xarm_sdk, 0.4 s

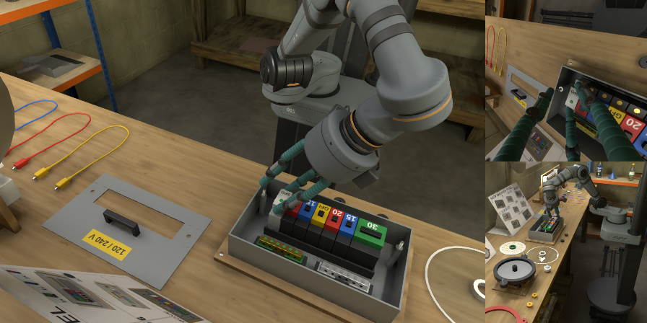R 505 75 939, 0 -52 -86, -86 43 -26, 51. Camera 933 198 1401, -68 -32 -66, -45 89 3
arm.set_servo_cartesian([505.3, 75.5, 939.2, -163.2, -26.6, -124.2])
arm.set_gripper_position(340)

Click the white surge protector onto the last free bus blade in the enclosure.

arm.set_servo_cartesian([504.7, 76.2, 940.7, -163.4, -27.1, -124.1])
arm.set_gripper_position(442)
